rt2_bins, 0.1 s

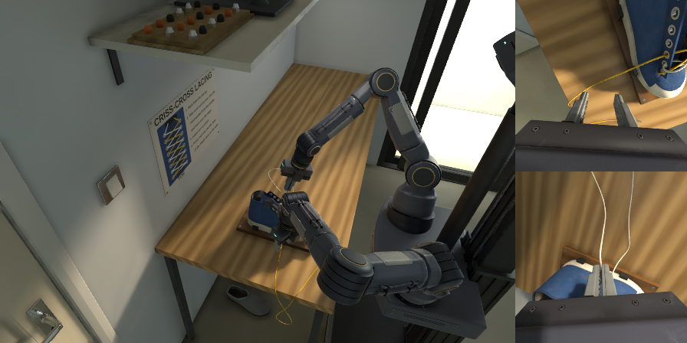R 517 -141 143, 27 3 -96, -91 -31 -26, 3. L 476 114 123, 13 -9 -99, -53 -85 1, 42. Base. Camera 363 818 1047, 21 -73 -65, -96 -28 0

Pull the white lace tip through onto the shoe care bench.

0 122 131 132 130 124 114 247 130 126 128 124 120 118 157 128 128 128
